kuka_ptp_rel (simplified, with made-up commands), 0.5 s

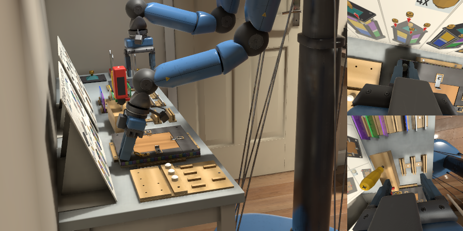R joints -8 8 100 0 -108 89, 479 -157 185, 0 0 -100, -99 -16 0, 76. L joints 1 9 69 -3 -59 7, 553 232 36, 34 4 -94, 13 -99 0, 17. Torso joints 815. Base. Camera 525 1508 585, -9 -94 -33, -99 11 -5

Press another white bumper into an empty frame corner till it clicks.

R: PTP_REL {A1 -0.01, A2 0.09, A3 -0.17, A4 0.00, A5 0.05, A6 0.01}
L: PTP_REL {A1 0.07, A2 -0.04, A3 0.40, A4 0.05, A5 -0.39, A6 -0.10}
L: GRIP(31.6)
